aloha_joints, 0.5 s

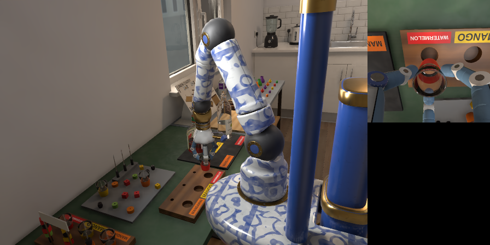R joints 15 22 -19 131 15 28 -106, 347 -181 104, 1 0 -100, 51 86 0, 41, tips 0 -27 146, 25 15 146, -25 15 146. Torso joints 535. Base. Camera -103 709 707, 48 -79 -39, -87 -48 -9
[0.267, 0.392, -0.331, 2.291, 0.270, 0.486, -1.853, 0.29, 0.000, -0.027, 0.146, 0.025, 0.015, 0.146, -0.025, 0.015, 0.146, 0.535, 0.000, 0.000, 0.000]

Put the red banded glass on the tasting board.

[0.267, 0.396, -0.335, 2.294, 0.268, 0.482, -1.856, 0.19, 0.000, -0.018, 0.143, 0.014, 0.008, 0.142, -0.014, 0.009, 0.142, 0.536, 0.000, 0.000, 0.000]
